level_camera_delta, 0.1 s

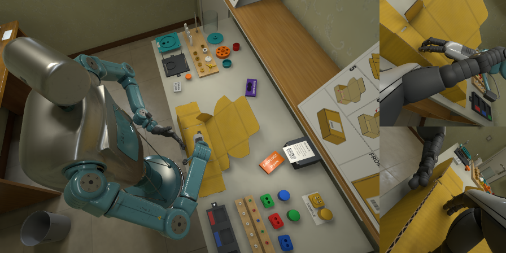R -66 978 383, 11 99 4, -19 -2 98, 96, tips 15 -8 123, 21 106 124, 4 104 126. L -203 891 347, 32 5 -94, -75 -60 -29, 95, tips 116 -11 65, 15 -121 116, 3 -121 123. Base. Camera 993, -11 88 45, 99 13 0

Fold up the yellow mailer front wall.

R497509497497500501500t503501500i500500501m502499500 L472499509488495501501t500500500i504495497m501500500 B500500500
